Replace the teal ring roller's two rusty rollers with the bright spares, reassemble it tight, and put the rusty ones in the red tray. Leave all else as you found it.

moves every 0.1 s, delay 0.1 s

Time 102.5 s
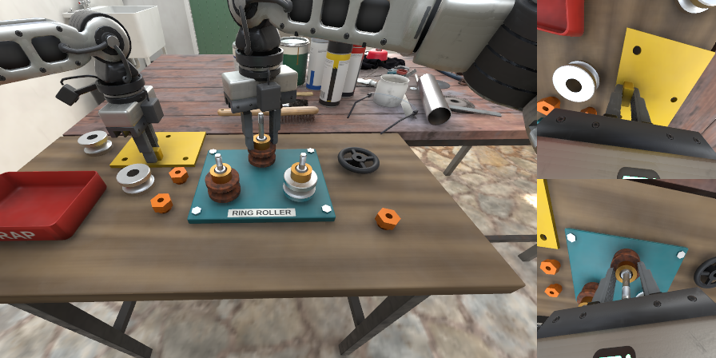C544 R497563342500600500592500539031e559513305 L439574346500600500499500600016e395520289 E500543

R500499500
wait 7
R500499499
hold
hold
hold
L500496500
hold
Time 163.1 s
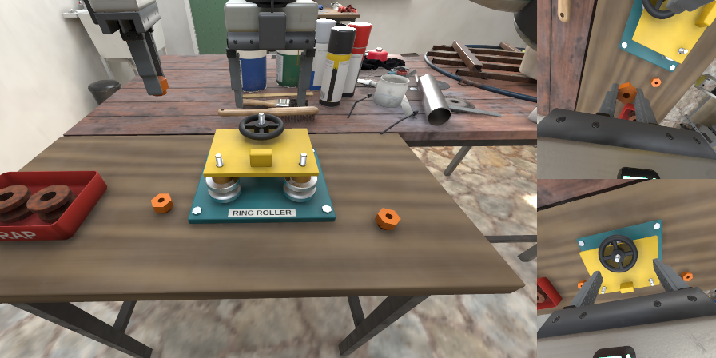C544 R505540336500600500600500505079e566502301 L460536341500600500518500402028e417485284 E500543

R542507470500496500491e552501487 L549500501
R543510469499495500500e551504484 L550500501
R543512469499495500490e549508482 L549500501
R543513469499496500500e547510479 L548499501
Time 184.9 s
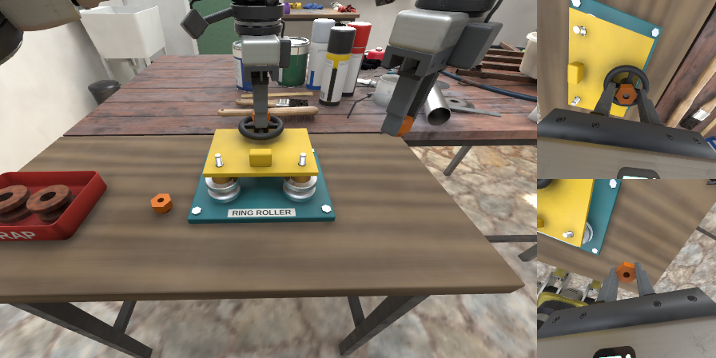C544 R545542320500600500579500561029e604509285 L497550342500600500473500596038e437505302 E500543

L500500500500450500500
L500500500500450500500e501491496
L500500499500450500500
L501500499500450500500
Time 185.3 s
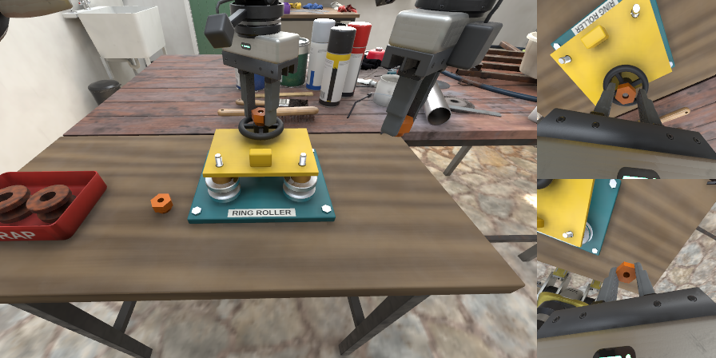C544 R545542320500600500579500561029e604509285 L497550342500600500414500550038e437501301 E500543

L500500500500450500500
L500500501500450500500
L500500500500454500500
L500500500500472500500
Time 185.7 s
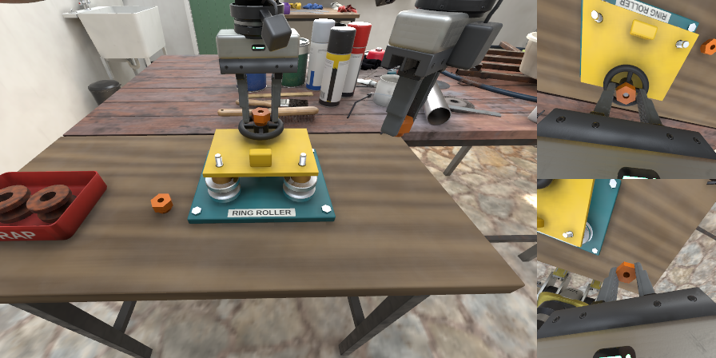C544 R545542320500600500579500561029e604509285 L497550342500600500402500479038e438499300 E500543

L500500500500490500500
hold
L500500500500500500461
hold
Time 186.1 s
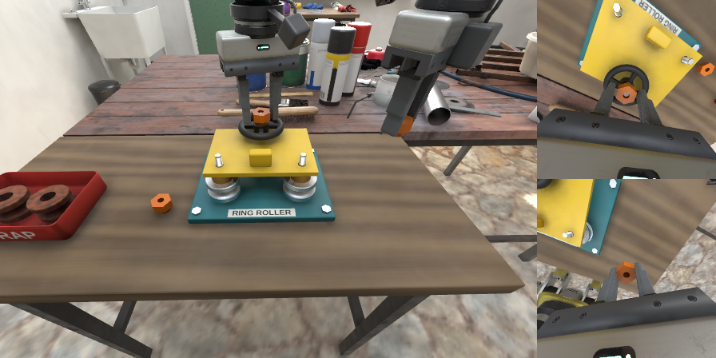C544 R545542320500600500579500561029e604509285 L497550342500600500405500470029e438498300 E500543

hold
hold
L499500500500504500500
L499500500500521500500
L499500500500540500500
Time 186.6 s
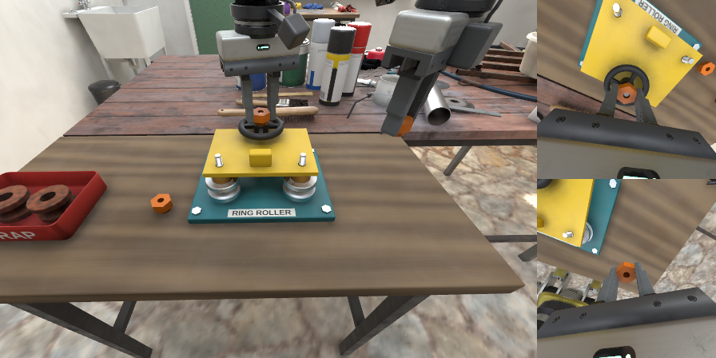C544 R545542320500600500579500561029e604509285 L497550342500600500403500477028e438499300 E500543

L499500500500549500500
L499500500500550500500e499504502
L499500500500550500500
L499500500500550500500
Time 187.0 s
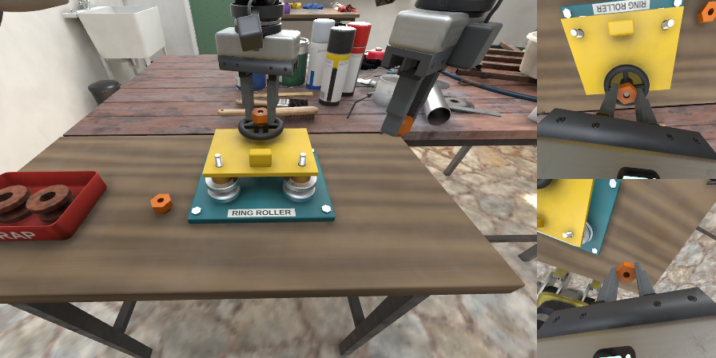C544 R545542320500600500579500561029e604509285 L497550342500600500411500547028e437501301 E500543

L499500500500550500500
L499500500500550500500
L499500500500550500500
L499500500500550500500
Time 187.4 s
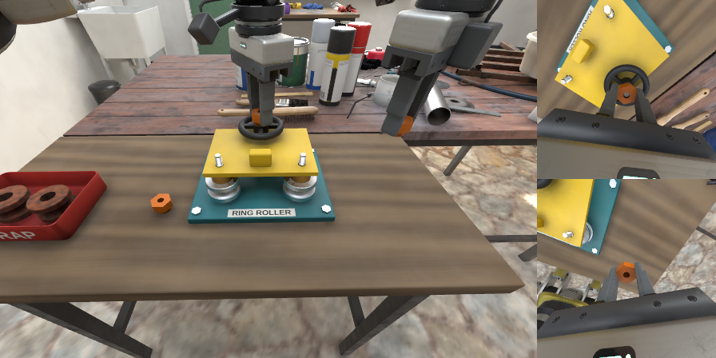C544 R545542320500600500579500561029e604509285 L497550342500600500468500595028e437505303 E500543

L499500500500550500500
L499500500500548500500
L499500500500536500500
L499500500500524500500
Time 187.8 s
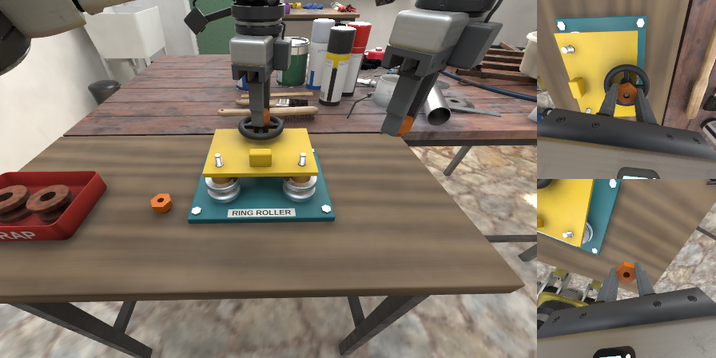C544 R545542320500600500579500561029e604509285 L497550342500600500539500592028e437508304 E500543

L499500500500519500500
L499500500500518500500
L499500500500517500500
L499500500500517500500
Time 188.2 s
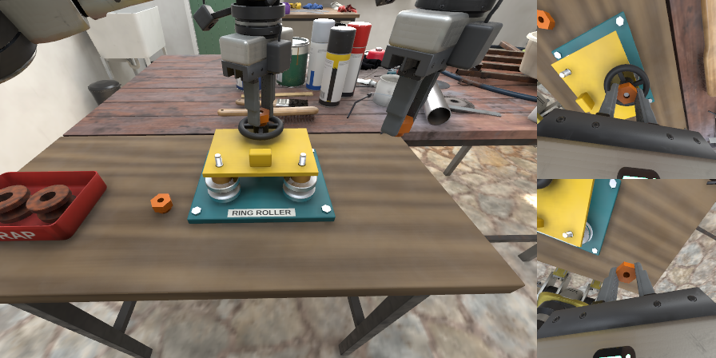C544 R545542320500600500579500561029e604509285 L497550342500600500563500577028e437508304 E500543

L499500500500518500500
L499500500500518500500
L499500500500518500500e499498499
L499500500500519500500
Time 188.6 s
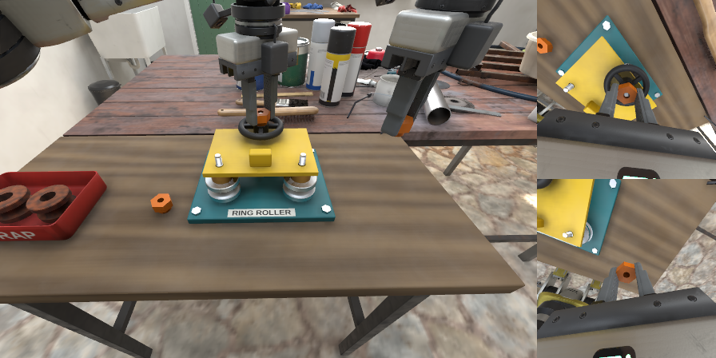C544 R545542320500600500579500561029e604509285 L497550342500600500580500560029e437509304 E500543

L500500500500495500500
hold
hold
hold
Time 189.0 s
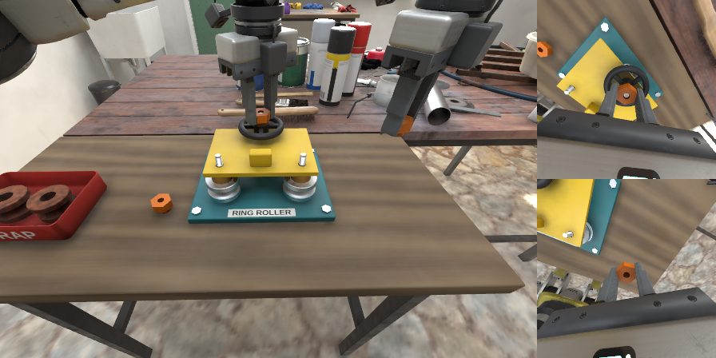C544 R545542320500600500579500561029e604509285 L497550342500600500579500561028e437508304 E500543

hold
L500500499500500500512
hold
hold
hold
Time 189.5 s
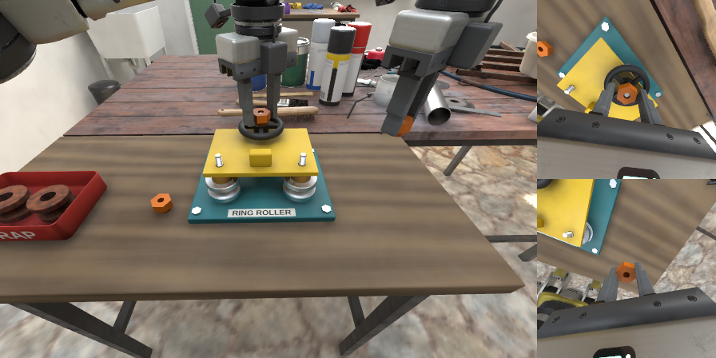C544 R545542320500600500579500561029e604509285 L497550342500600500579500561040e437508304 E500543

L500496501
L500484500
R495500500500499500500 L498476498500493500500
R484500500500496500500 L491477493500474500500
R472500500500492500500 L484483489500458500500
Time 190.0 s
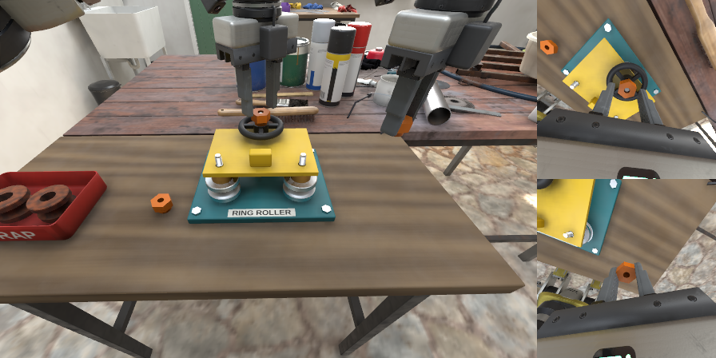C544 R543542320500600500579500562029e602508287 L496543341500600500573500569040e436504302 E500543

R461500499500489500500 L477492485500451500500
R456500499500488500500 L474501482500450500500
R454500499500488500500e465491517 L472506481500449500500
R459500499500490501500 L473508482500449500500
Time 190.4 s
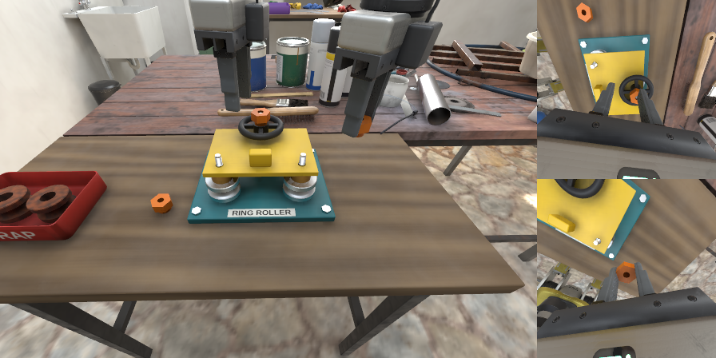C544 R526542320500600500567500574029e588505295 L486540334500600500508500600040e423501298 E500543

R469500499500494501500 L473508482499449500500
R480500500 L474509482499449500500
R490500500 L474510482500449500500
R498500500501500500500 L474511482500449500503
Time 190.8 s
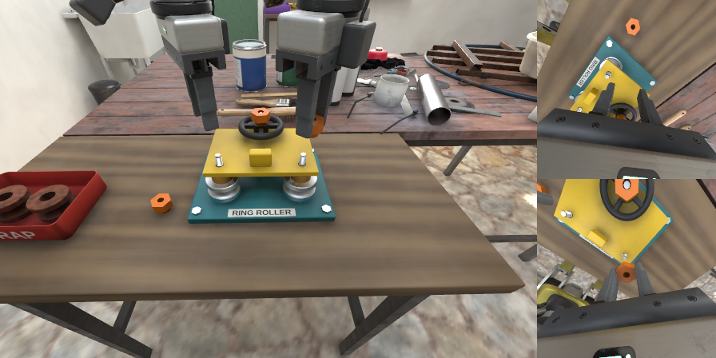C544 R514542319500600500562500579029e580504298 L474544326500600500436500576040e409500291 E500543

L475512482500449500500e474497480
L476515483500449500500e477497480
L478518485500449500500e479500482
L479522486499451500500e481504484
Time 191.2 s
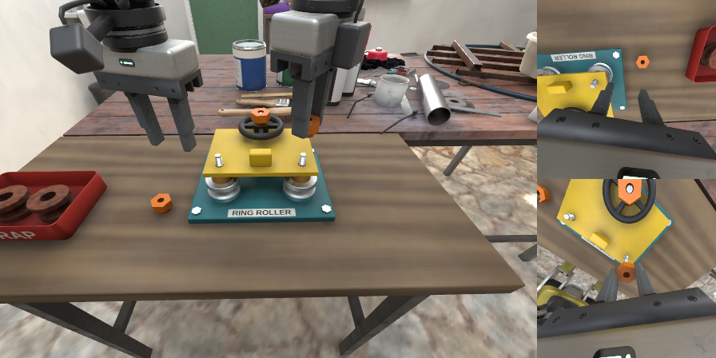C544 R514542320500600501562500579029e580504298 L463551319500600501400500509043e398500283 E500543

R500500500 L482526488499455500500e483506487
L486528491500464500500
L492527494500481500500
L497522497
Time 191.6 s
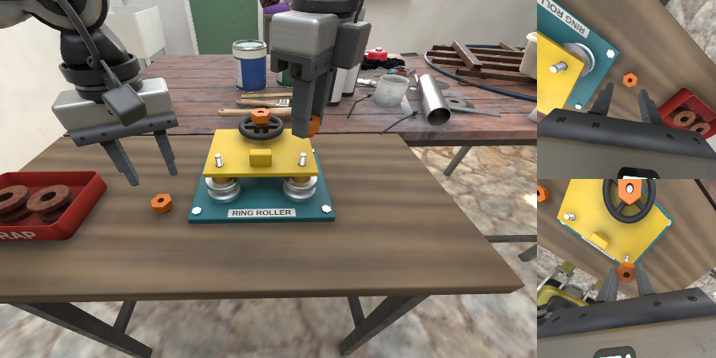C544 R514542320500600501562500579029e580504298 L456562314500600500413500451043e392504279 E500543

L499511499
hold
hold
R500514500 L500500500
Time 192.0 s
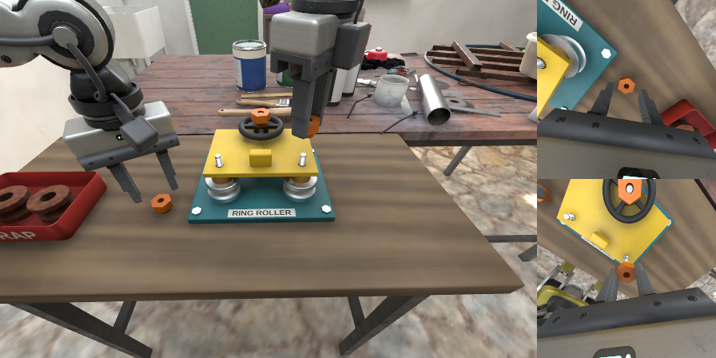C544 R514542320500600500562500579029e580504298 L455567313500600500413500450043e392505279 E500543

R500527500
R500525500
R500516500
R500512500
